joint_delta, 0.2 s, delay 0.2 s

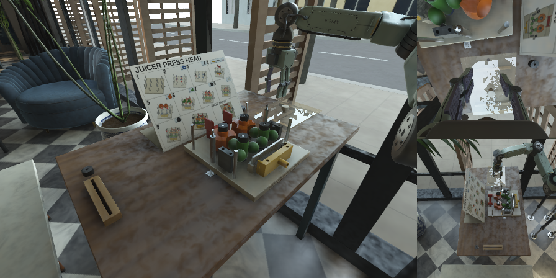R joints 77 108 -81 98 -70 97 122, 676 -207 152, 0 0 -100, 99 -14 0, 54. Torso joints 611. Base. Camera 272 478 422, 64 -55 -54, -66 -75 -1

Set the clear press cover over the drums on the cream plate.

R530465458428450486384500
